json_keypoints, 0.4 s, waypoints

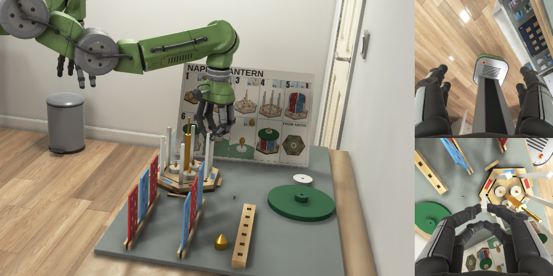R 580 -297 177, 0 -1 -100, -37 93 -1, 4, tips 18 -9 146, 18 11 146, -18 4 146, -18 -6 146. L 346 171 221, 0 0 -100, 20 -98 0, 126, tips 18 74 147, 18 -74 147, -18 -74 147, -18 74 147. Base. Camera -70 -1344 657, 48 79 -37, 87 -49 7
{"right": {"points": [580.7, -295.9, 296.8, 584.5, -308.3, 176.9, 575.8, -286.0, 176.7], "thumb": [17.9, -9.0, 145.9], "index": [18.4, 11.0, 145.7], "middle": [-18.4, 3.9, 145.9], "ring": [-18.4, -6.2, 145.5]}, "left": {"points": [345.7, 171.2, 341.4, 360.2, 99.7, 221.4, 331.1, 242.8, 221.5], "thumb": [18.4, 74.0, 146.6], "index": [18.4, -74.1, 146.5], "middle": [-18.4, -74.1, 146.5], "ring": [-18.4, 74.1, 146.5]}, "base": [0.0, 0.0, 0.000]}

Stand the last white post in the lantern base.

{"right": {"points": [585.6, -283.4, 290.8, 588.9, -293.3, 170.8, 581.7, -274.6, 170.8], "thumb": [18.0, 7.7, 137.2], "index": [18.4, -13.5, 132.9], "middle": [-18.4, -20.1, 131.3], "ring": [-18.4, 17.3, 132.0]}, "left": {"points": [345.3, 171.1, 341.6, 359.7, 99.2, 221.8, 331.4, 242.5, 221.4]}, "base": [0.4, -0.1, 0.000]}
